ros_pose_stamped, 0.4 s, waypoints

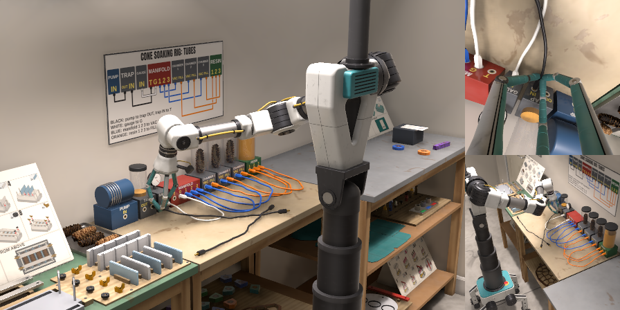R 653 85 888, 24 -1 -97, 4 100 0, 0, tips 0 -12 199, 3 1 200, -1 2 195. Base. Camera -890 1451 1634, 64 -72 -26, -75 -66 0
pose: {position: {x: 0.6529, y: 0.0849, z: 0.8879}, orientation: {x: 0.019, y: 0.992, z: -0.003, w: 0.122}}
gripper: {position: 0.0000}
thumb: {thumb_x: 0.0000, thumb_y: -0.0121, thumb_z: 0.1991}
index: {index_x: 0.0035, index_y: 0.0014, index_z: 0.1996}
middle: {middle_x: -0.0012, middle_y: 0.0018, middle_z: 0.1948}
base: {forward: 0.0000, left: 0.0000, turn_left: 0.000}

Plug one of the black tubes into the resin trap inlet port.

pose: {position: {x: 0.6684, y: 0.0846, z: 0.8897}, orientation: {x: 0.019, y: 0.992, z: -0.003, w: 0.123}}
gripper: {position: 0.0443}
thumb: {thumb_x: 0.0000, thumb_y: 0.0178, thumb_z: 0.1861}
index: {index_x: -0.0345, index_y: -0.0195, index_z: 0.1766}
middle: {middle_x: 0.0248, middle_y: -0.0143, middle_z: 0.1803}
base: {forward: -0.0001, left: 0.0000, turn_left: 0.000}
